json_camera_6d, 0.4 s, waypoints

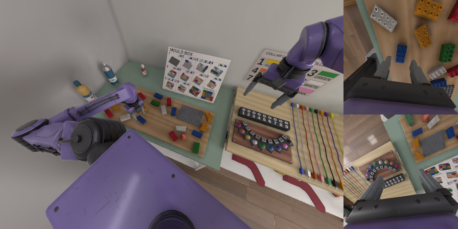R 344 -64 445, 0 51 86, -79 -53 31, 94. L -205 1 713, 0 52 86, 69 -62 37, 52. Base. Head 38 59. Camera 704, 0 -51 -86
{"right": {"position": [0.344, -0.064, 0.445], "rotation": [-0.616, 0.677, -0.403, -0.788, -0.529, 0.315], "gripper": 0.094}, "left": {"position": [-0.205, 0.001, 0.713], "rotation": [-0.726, -0.588, 0.357, 0.688, -0.624, 0.371], "gripper": 0.052}, "base": [0.000, 0.000, 0.000], "head": [0.662, 1.033]}

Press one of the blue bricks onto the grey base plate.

{"right": {"position": [0.344, -0.064, 0.445], "rotation": [-0.616, 0.677, -0.403, -0.788, -0.529, 0.315], "gripper": 0.094}, "left": {"position": [-0.206, 0.032, 0.764], "rotation": [-0.748, -0.572, 0.336, 0.663, -0.643, 0.382], "gripper": 0.052}, "base": [0.000, 0.000, 0.000], "head": [0.662, 1.033]}
